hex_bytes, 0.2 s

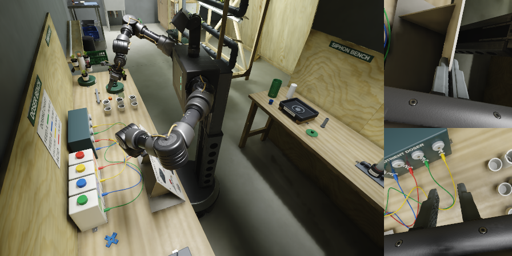R -513 714 1192, -47 87 -12, -26 0 97, 29. L -182 803 725, 23 77 59, 81 -49 32, 3. Base. Camera 1071, 4 66 75, 100 -6 0

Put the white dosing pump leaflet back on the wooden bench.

800800800800800800BB88647917307D97D1848F5D800800800
